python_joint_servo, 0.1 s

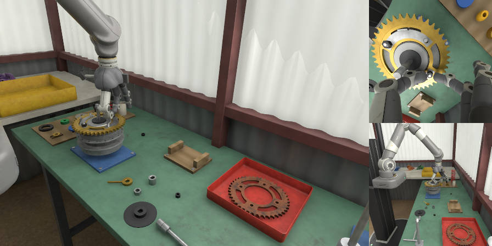R joints -56 27 -40 118 12 50 -56, 488 178 879, 0 -1 -100, 72 69 0, 13, tips 0 -20 158, 30 107 171, 0 16 160, -30 100 173. Torso joints 704. Base. Camera 140 -581 1243, 61 66 -44, 75 -66 5
arm.servo_j([-0.985, 0.479, -0.691, 2.063, 0.210, 0.874, -0.973])
arm.gripper.move(0.013)
arm.move_thumb(0.000, -0.020, 0.158)
arm.move_index(0.030, 0.107, 0.171)
arm.move_middle(0.000, 0.016, 0.160)
arm.move_ring(-0.030, 0.100, 0.173)
torso.move(0.704)
base.move(0.000, 0.000, 0.000)

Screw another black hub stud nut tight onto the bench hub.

arm.servo_j([-0.896, 0.447, -0.583, 2.069, 0.144, 0.844, -1.316])
arm.move_index(0.030, 0.118, 0.163)
arm.move_ring(-0.030, 0.117, 0.163)
